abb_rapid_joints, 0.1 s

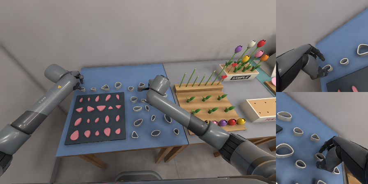R joints 23 29 -46 102 6 -75 59, 577 -97 25, -1 1 -100, 100 -6 -1, 17, tips 16 22 123, 25 68 125, 6 44 74, -13 40 66. L joints 18 47 -25 96 26 -63 43, 629 339 54, 1 -1 -100, -98 -18 -1, 17, tips 17 -23 123, 26 -69 125, 6 -44 75, -13 -40 67. Torso joints 670. Base. Head -2 52. Camera 125 -2 618, 61 -2 -79, -3 -100 0
T_ROB_R: MoveAbsJ [23.0,28.9,-45.6,101.8,6.0,-74.7,58.7], vmax, fine, tool0;
T_ROB_R: g_MoveTo 17.4;
T_ROB_R: Set_thumb [16.4,22.4,123.4];
T_ROB_R: Set_index [25.5,68.5,124.5];
T_ROB_R: Set_middle [5.6,43.9,74.4];
T_ROB_R: Set_ring [-13.1,40.1,66.2];
T_ROB_L: MoveAbsJ [18.2,47.2,-25.1,96.2,26.3,-62.9,42.8], vmax, fine, tool0;
T_ROB_L: g_MoveTo 17.2;
T_ROB_L: Set_thumb [17.2,-22.9,123.5];
T_ROB_L: Set_index [25.5,-69.2,124.7];
T_ROB_L: Set_middle [5.6,-43.9,74.7];
T_ROB_L: Set_ring [-13.1,-40.3,66.9];
Set_torso [670.0];
Set_base [0.0,0.0,0.0];
Set_head [-1.7,52.1];

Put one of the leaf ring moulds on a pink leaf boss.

T_ROB_R: MoveAbsJ [22.8,28.7,-45.8,101.2,5.7,-74.0,58.9], vmax, fine, tool0;
T_ROB_R: Set_thumb [16.1,22.9,123.5];
T_ROB_R: Set_index [25.5,69.2,124.7];
T_ROB_R: Set_middle [5.6,44.0,74.8];
T_ROB_R: Set_ring [-13.1,40.2,66.5];
T_ROB_L: Set_thumb [17.2,-23.7,123.0];
T_ROB_L: Set_index [25.4,-70.1,124.8];
T_ROB_L: Set_middle [5.6,-44.0,74.1];
T_ROB_L: Set_ring [-13.1,-40.5,67.1];
Set_head [-1.9,52.0];
